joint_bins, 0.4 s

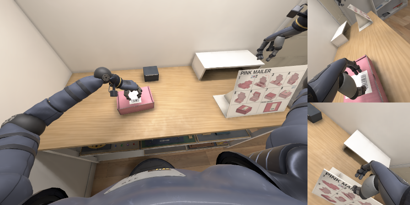R joints 90 63 -51 40 66 -98 -24, 507 -659 1117, -34 3 -94, 94 -7 -34, 24, tips 15 28 124, 24 66 126, 7 67 125, -10 40 66, -21 39 59. L joints 62 33 -69 94 -98 61 156, 531 38 915, 0 -1 -100, -24 97 -1, 40, tips 15 -20 124, 24 -75 125, 7 -74 125, -10 -40 66, -22 -39 59. Torso joints 710. Base. Head -10 55. Camera 123 -13 1411, 57 -10 -81, -18 -98 0

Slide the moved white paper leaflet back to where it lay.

128 127 128 126 127 128 127 64 128 128 128 128 128 128 128 128 128 128 128 128 128 128 128 129 165 144 142 155 142 106 108 128 128 128 128 128 128 128 128 128 128 128 128 128 128 128 128 128 128 128 128 128
